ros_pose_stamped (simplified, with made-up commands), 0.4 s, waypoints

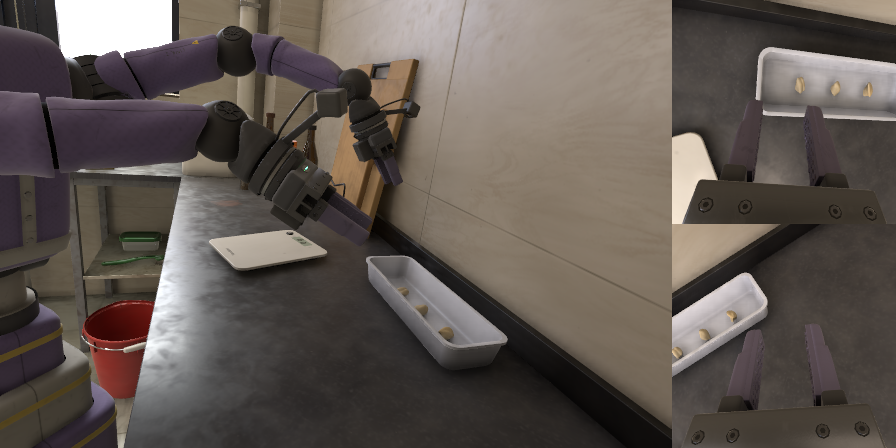R 560 124 212, 82 32 -47, 31 -95 -10, 30. L 486 450 214, 45 26 -85, 68 -71 15, 30. Camera 709 -258 342, -40 87 -30, 89 45 11
right_pose: {position: {x: 0.5597, y: 0.1242, z: 0.2124}, orientation: {x: -0.850, y: -0.109, z: -0.500, w: 0.122}}
right_gripper: {position: 0.0300}
left_pose: {position: {x: 0.4863, y: 0.4500, z: 0.2140}, orientation: {x: -0.886, y: -0.377, z: -0.268, w: 0.030}}
left_gripper: {position: 0.0300}

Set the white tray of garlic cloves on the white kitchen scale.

right_pose: {position: {x: 0.5599, y: 0.1233, z: 0.1095}, orientation: {x: -0.853, y: -0.082, z: -0.500, w: 0.121}}
left_pose: {position: {x: 0.4815, y: 0.4535, z: 0.1077}, orientation: {x: -0.884, y: -0.386, z: -0.259, w: 0.045}}
